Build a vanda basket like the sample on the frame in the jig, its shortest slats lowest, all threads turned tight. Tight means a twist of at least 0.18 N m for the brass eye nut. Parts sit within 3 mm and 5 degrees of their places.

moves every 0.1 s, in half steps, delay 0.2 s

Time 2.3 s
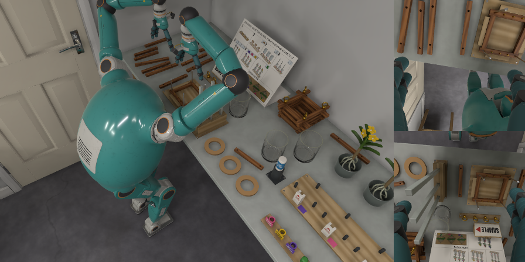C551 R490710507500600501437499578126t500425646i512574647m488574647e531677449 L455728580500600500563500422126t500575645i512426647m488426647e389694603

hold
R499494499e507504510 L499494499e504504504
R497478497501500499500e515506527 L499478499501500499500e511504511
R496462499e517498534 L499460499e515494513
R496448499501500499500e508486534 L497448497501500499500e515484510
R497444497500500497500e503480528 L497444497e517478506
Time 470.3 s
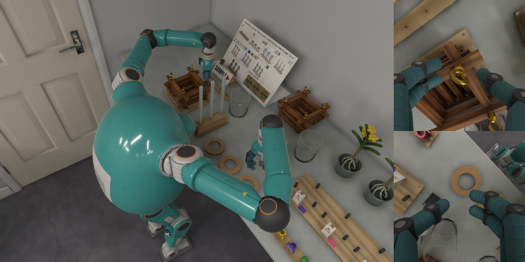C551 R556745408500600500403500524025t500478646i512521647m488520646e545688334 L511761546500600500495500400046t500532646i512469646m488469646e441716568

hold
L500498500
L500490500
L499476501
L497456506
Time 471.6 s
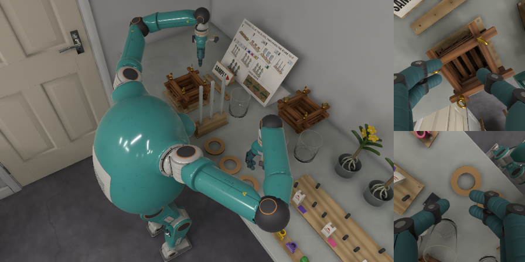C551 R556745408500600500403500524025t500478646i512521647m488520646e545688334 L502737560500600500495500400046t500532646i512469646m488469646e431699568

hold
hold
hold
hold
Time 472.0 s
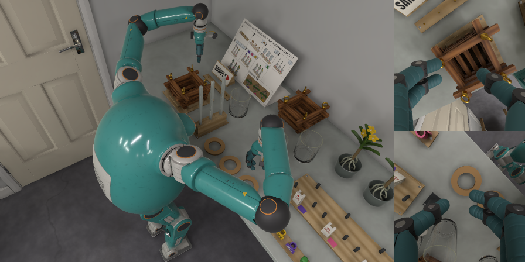C551 R556745408500600500403500524025t500478646i512521647m488520646e545688334 L501735561500600500495500400046t500532646i512469646m488469646e430698568

hold
hold
hold
hold
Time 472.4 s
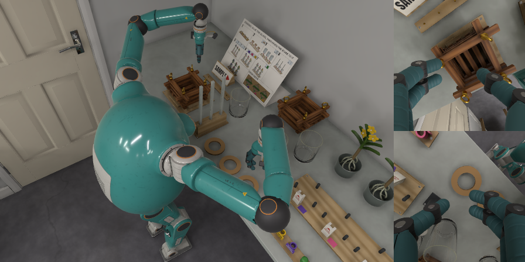C551 R556745408500600500403500524025t500478646i512521647m488520646e545688334 L501735561500600500495500400046t500532646i512469646m488469646e430698568

hold
hold
hold
hold
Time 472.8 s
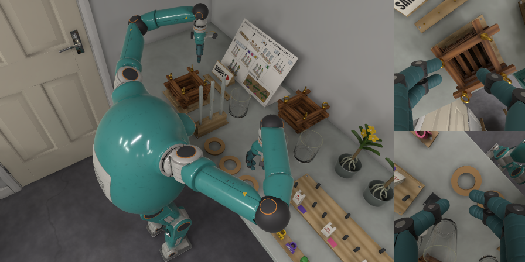C551 R556745408500600500403500524025t500478646i512521647m488520646e545688334 L501735561500600500495500400046t500532646i512469646m488469646e430698568

done
